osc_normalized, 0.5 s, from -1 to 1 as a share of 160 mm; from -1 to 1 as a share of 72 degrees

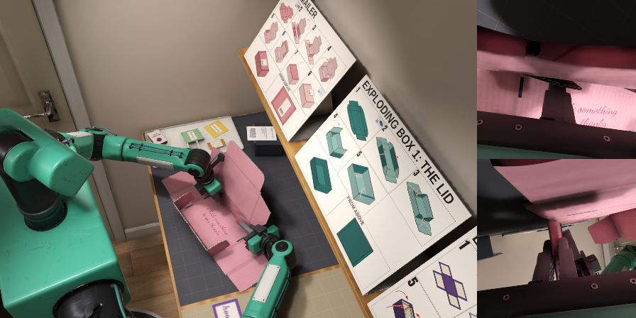R 578 99 40, -14 92 -36, -99 -15 0, 7. L 539 242 36, 26 -13 -96, 12 -98 17, 0. Base. Camera 141 -590 1335, 32 56 -76, 89 -46 4

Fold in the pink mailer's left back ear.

[-0.002, 0.001, 0.001, 0.000, 0.000, 0.000, 1.00, -0.250, 0.290, -0.009, -0.240, 0.008, -0.049, 0.99, 0.000, 0.000, 0.000]
